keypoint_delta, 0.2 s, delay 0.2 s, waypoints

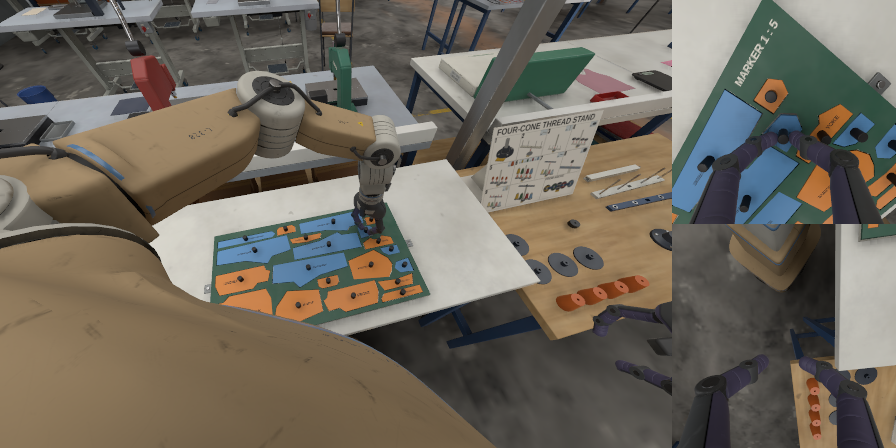R 460 423 36, -1 100 0, -8 0 100, 34, tips 0 -26 146, 0 25 146. L 89 570 364, 3 100 -1, 78 -3 -62, 12, tips 0 14 146, 0 -15 146. Base. Head 28 56. Camera 603, 0 83 56, 100 0 0

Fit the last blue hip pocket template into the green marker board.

R499500500501500496501500505t500501500i500501500 L500481501514500489485501511t500513500i500488500 B500500500
